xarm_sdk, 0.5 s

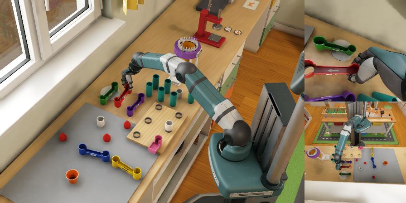R 479 -585 71, -4 25 -97, 42 -87 -24, 31, tips 15 22 124, 22 68 125, 4 69 125. Base. Camera 586 1062 1573, -11 -71 -70, -99 10 5
arm.set_servo_cartesian([478.7, -584.5, 71.5, -165.8, -4.0, 24.7])
arm.set_gripper_position(277)
arm.move_thumb(14.9, 22.0, 124.3)
arm.move_index(21.8, 67.8, 125.2)
arm.move_middle(3.7, 68.9, 125.0)
base.move(0.0, 0.0, 0.0)

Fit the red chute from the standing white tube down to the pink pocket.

arm.set_servo_cartesian([426.7, -499.5, 125.9, -164.0, -4.0, 23.6])
arm.set_gripper_position(148)
arm.move_thumb(16.2, 41.1, 120.1)
arm.move_index(21.0, 54.9, 121.4)
arm.move_middle(4.0, 61.6, 122.9)
